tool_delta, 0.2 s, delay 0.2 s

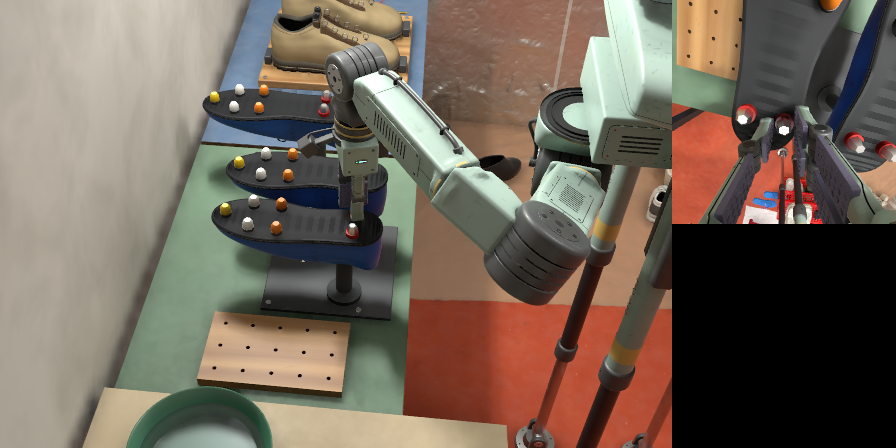R 31 910 976, 1 100 0, -16 0 99, 22. Base. Camera 1869, 0 70 71, 100 0 0

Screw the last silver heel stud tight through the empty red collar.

R500500500499500395500 B500500500
